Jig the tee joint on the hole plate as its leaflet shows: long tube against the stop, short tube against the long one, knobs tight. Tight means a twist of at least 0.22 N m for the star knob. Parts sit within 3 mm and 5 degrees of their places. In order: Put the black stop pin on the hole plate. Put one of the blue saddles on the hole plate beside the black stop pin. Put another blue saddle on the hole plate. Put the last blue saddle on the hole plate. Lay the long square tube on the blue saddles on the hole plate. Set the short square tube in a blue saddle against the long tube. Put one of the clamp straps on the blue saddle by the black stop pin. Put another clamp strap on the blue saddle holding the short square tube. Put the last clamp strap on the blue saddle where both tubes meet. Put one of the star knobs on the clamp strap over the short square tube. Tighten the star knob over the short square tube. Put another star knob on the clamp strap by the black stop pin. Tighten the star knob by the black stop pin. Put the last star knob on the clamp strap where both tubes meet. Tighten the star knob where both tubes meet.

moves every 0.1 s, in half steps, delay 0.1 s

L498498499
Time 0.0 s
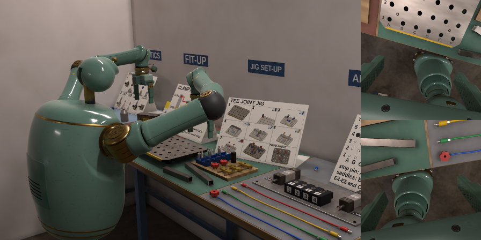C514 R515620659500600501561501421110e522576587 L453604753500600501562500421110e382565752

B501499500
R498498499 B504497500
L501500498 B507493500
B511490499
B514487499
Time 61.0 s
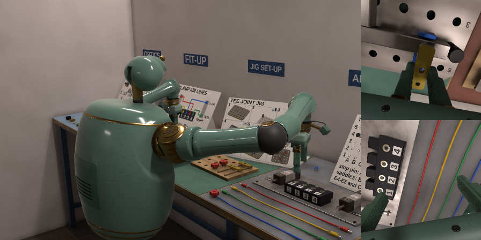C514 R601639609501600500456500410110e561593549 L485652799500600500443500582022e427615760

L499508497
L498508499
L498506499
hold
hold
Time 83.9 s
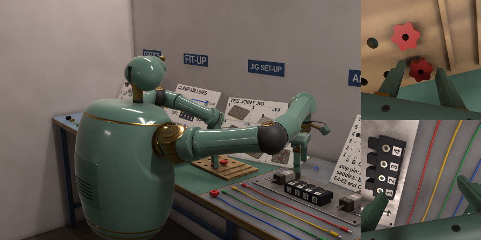C514 R601639609501600500456500410110e561593549 L532672709500600501510501401048e471598742

hold
hold
L498498499500500500460
L498498499500500500460
L498500499500500500460
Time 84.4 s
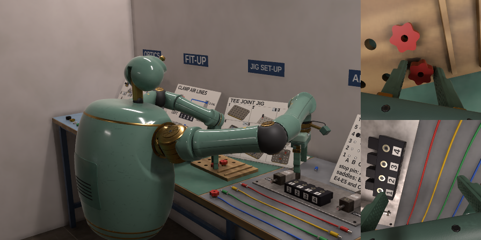C514 R601639609501600500456500410110e561593549 L532673709500600501510501401032e471598741

L500500500500500500490
L499500502500500500490
L500500500500500500490
L498500499
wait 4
L498476499500496500500
L497450503500488500500
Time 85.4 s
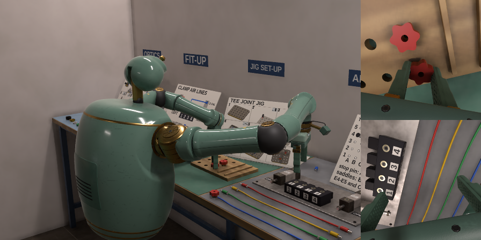C514 R601639609501600500456500410110e561593549 L532671709500600501511501401032e471597742

L487420512500468500500
L473406524500444500500
L451412547500432500500
L430430564499428502500
L417456576499426502500
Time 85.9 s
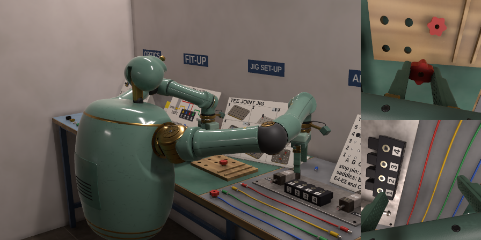C514 R601639609500600500456500410110e561593549 L522651718501600501556500417032e457581746

L412476583499426502500
L409490586499426502500
L406494587499426502500
L406498587501426503500
L406498587501426503500e394522521
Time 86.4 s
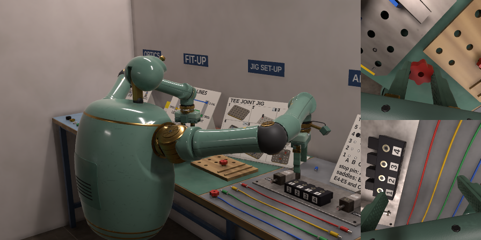C514 R601639609501600500456500410110e561593549 L499647739501600500595499470032e429577754

L407498585501426503500e392544521
L407500585500426500500
L409500586500428500500e402546503
L414498579501432503500
L435504560501450503500
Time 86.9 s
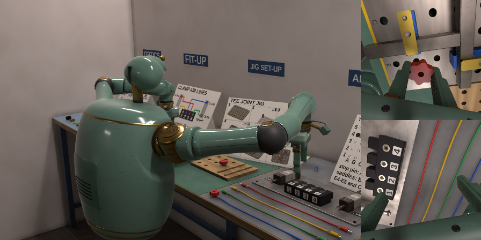C514 R600639609501600500456500410110e561593549 L475647761501600500594499534032e403588756

L458508539501468503500
L479506520501484503500
hold
hold
hold
L499504497
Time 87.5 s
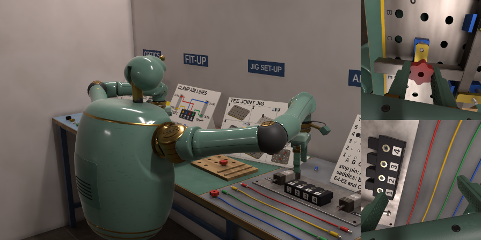C514 R601639609501600500456500410110e561593549 L470648766500600500588500547032e398590756

L499510497501498498500
L499510497
L498508499
L498510499
L500512500
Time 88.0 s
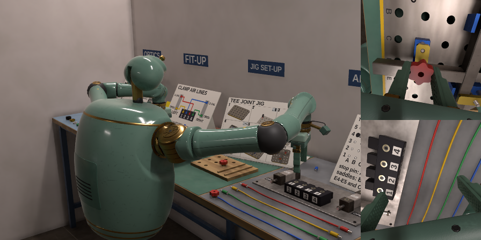C514 R601639609501600500456500410110e561593549 L469650766500600501588499548032e398591756

hold
L500502500
hold
hold
L498502499500548500500
L498502499500598500500
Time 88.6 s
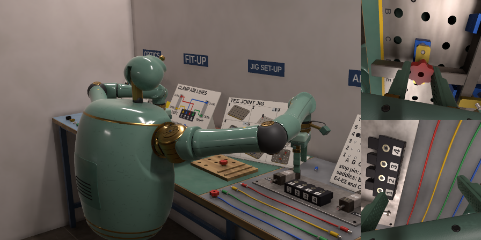C514 R601639609501600500456500410110e561593549 L469651766500600501589500545032e398592756

L498502499500620500500
L498502499500620500500
L498502499500620500500
L498502499500622500500
L500502500500622500500e500506500
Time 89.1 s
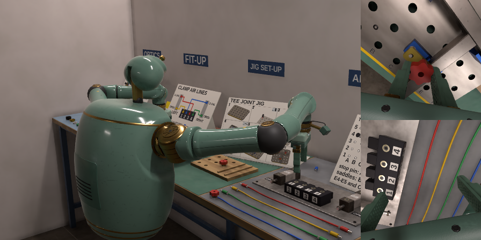C514 R601639609501600500456500410110e561593549 L469652766500600501583500444032e397596756

L500502500500620500500
L500502500502622501500
L499502502502622501500
L499502502500620500500
L499502502500618500500
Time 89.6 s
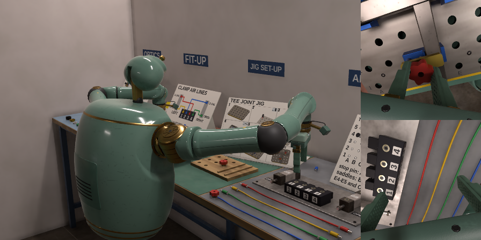C514 R601639609501600500456500410110e561593549 L469652766500600500488500401032e398598757

L500502500503618499500e502506501
L500502500501620498500
L500502500500622500500
L500502500502622501500
L500502500501620498500
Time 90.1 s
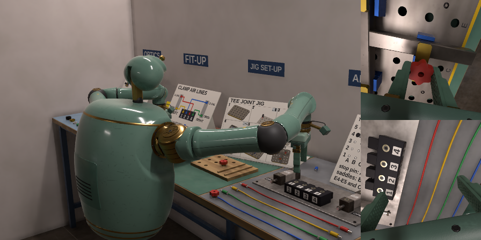C514 R601639609501600500456500410110e561593549 L469652766500600501411500455032e398599757

L500502500500620500500e502502501
L500502500500620500500
L500502500501620498500
L500502500501620498500
L500502500500620500500
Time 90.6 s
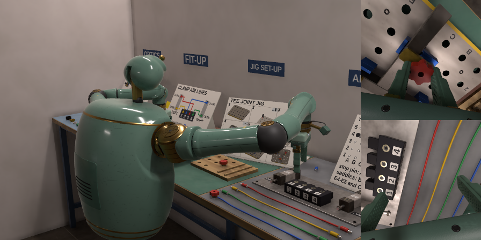C514 R601639609501600500456500410110e561593549 L469652766500600501426499567032e398602757

L500502500500620500500
L500502500500612500500
L500502500501572498500
hold
hold
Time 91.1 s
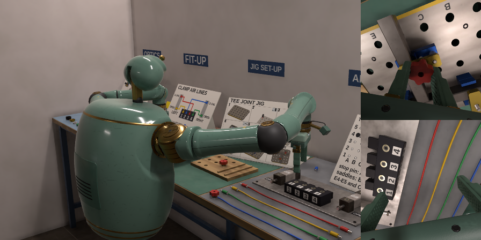C514 R601639609501600500456500410110e561593549 L469652766500600501502499600032e398603757

L500502500500500500500
hold
hold
L500502500500500500512
hold
hold
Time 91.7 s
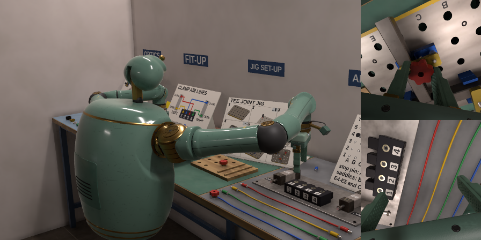C514 R601639609501600500456500410110e561593549 L470652766500600501503499600044e398603757

hold
L498498499501492498500e498492499
L498500499501450498500e496490498
L500498500500404500500
L500498500500382500500
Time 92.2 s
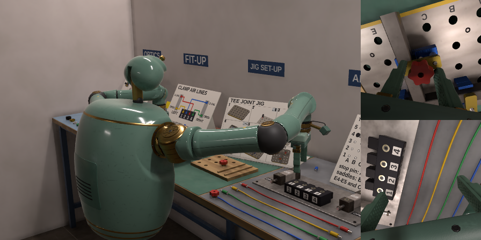C514 R601639609501600500456500410110e561593549 L469652766500600501468499595044e398602757

L500498500500378500500
L499500497500378500500
L499500497500376500500
L498498499500376500500e500488500
L500498500500376500500
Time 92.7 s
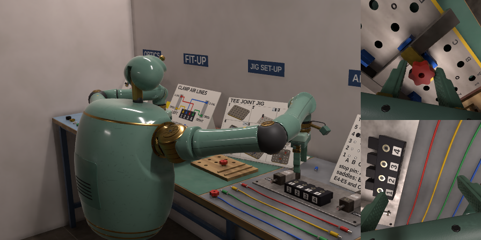C514 R601639609501600500456500410110e561593549 L469652766500600501401500512044e398600757

L500498500501378498500
L498500499501376498500
L498500499498376499500
L500498500498378499500e502488501
L500498500500378500500
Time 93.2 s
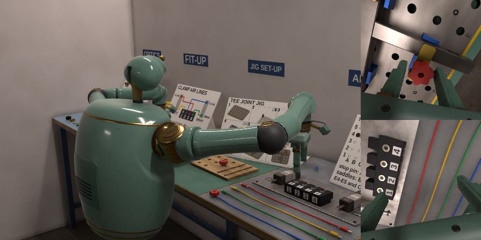C514 R601639609501600500456500410110e561593549 L469652766500600501446501416044e398598757

L498498499500378500500
L498500499500376500500
L498500499498376499500
Re499500502 L500498500498378499500e501484498
L500498500500378500500
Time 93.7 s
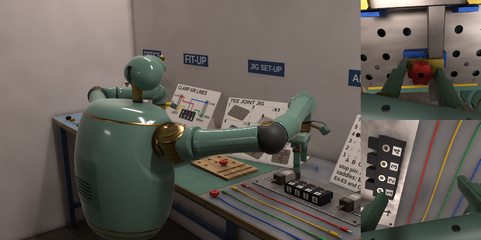C514 R601639609501600500456500410110e561593549 L469652766500600500553500415044e397596757

L500498500500378500500
L498500499500378500500
L498498499500376500500
L498498499500380500500
L500498500501396498500e497488497
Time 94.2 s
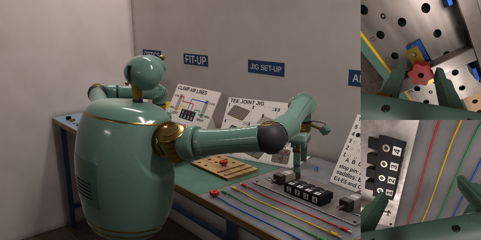C514 R601639609501600500456500410110e561593549 L469652766500600501599500510044e398593756

L500500500501416498460
L498500499500452500460
L499498497500482500467
hold
L500498500500510500500
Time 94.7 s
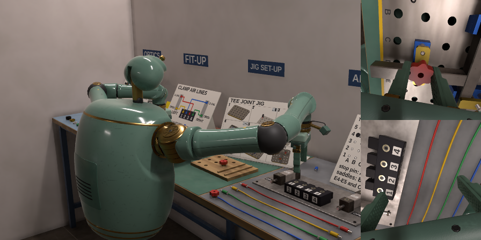C514 R601639609501600500456500410110e561593549 L469652766500600501587499549032e398592756

L500498500500550500500
L500498500500592500500
L498498499500614500500
L498498499500618500500
L501498498500620500500e502504501
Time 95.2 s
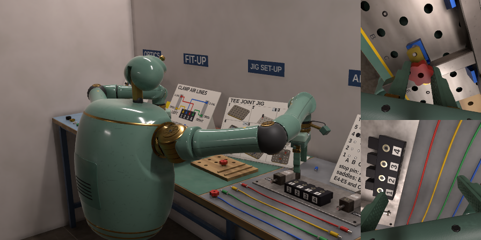C514 R601639609501600500456500410110e561593549 L469652766501600501596500473032e397595756

L501498498501620503500
L500498500502620501500
L498500499500620500500
L498500499500620500500
L498500499502620501500
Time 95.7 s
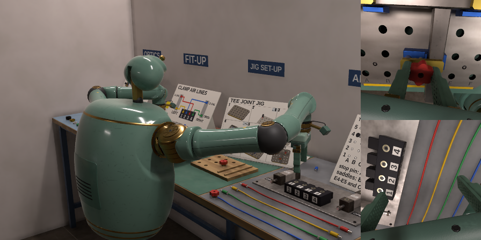C514 R601639609501600500456500410110e561593549 L469652766501600500520500402032e397597757

L500500500502618501500
L500500500502620501500e501500503
L500500500502618501500
L500500500503618499500
L499500502503620499500
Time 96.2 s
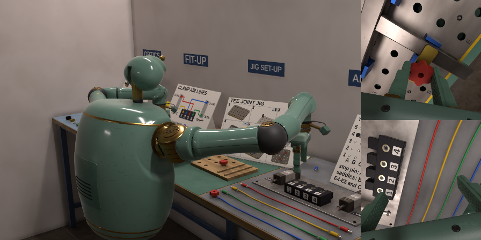C514 R601639609501600500456500410110e561593549 L469652766500600500423500436032e398598757

L499500502503620499500
L499500502503618499500
L500500500503620499500
L500500500501620498500
L502500501501620498500e500502500
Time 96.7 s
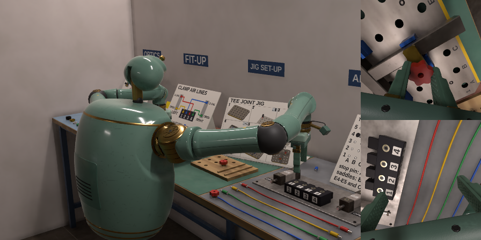C514 R601639609501600500456500410110e561593549 L469652766499600500404499530032e398601757

L502500501501618498500
L502500501501620498500
L502500501501620498500
L502500501501610498500
L500500500501570498500
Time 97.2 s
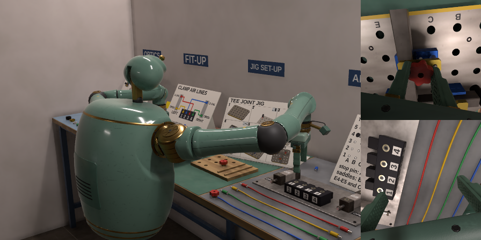C514 R600639609501600500456500410110e561593549 L469652766499600501491499600032e398603757

hold
hold
hold
L503500499498500499512
hold
L502500501501500498500
